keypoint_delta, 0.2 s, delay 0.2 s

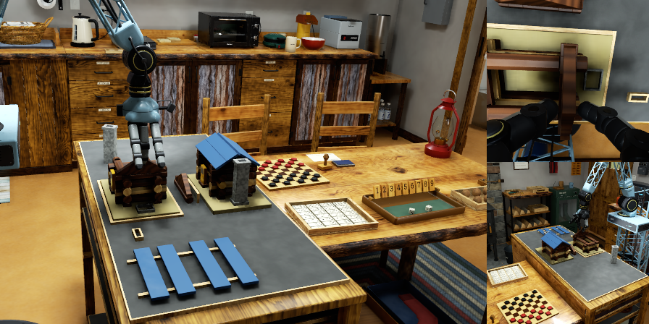R -262 533 1395, 2 100 -5, 37 -6 -93, 23, tips 0 -24 175, 30 125 157, 0 22 178, -30 125 157. Camera 1564, 2 36 93, 100 -7 0

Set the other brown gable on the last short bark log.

R501474501499501505502500497t500499500i500500500m500501500r500499501
